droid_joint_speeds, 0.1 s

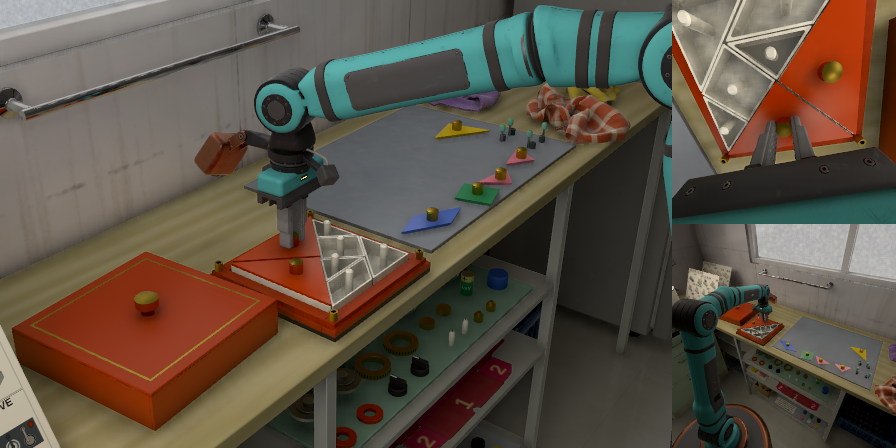R joints -13 9 99 0 71 12, 721 149 860, 0 0 -100, -1 100 0, 20. Base. Camera -25 1103 1507, 51 -73 -46, -82 -57 1

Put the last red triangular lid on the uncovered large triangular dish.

[0.00, 0.00, 0.00, 0.00, 0.02, 0.01, 0.65, 0.000, 0.000, 0.00]
